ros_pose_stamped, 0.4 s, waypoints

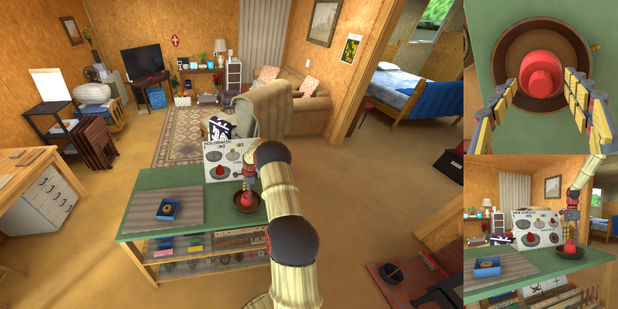R 681 -259 108, -1 0 -100, 96 -28 -1, 70. Camera 58 151 1010, 70 -34 -63, -43 -90 0
pose: {position: {x: 0.6812, y: -0.2589, z: 0.1080}, orientation: {x: -0.799, y: -0.602, z: 0.002, w: 0.004}}
gripper: {position: 0.0703}

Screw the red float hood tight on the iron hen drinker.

pose: {position: {x: 0.6727, y: -0.2551, z: 0.1689}, orientation: {x: -0.798, y: -0.602, z: -0.011, w: -0.015}}
gripper: {position: 0.0701}
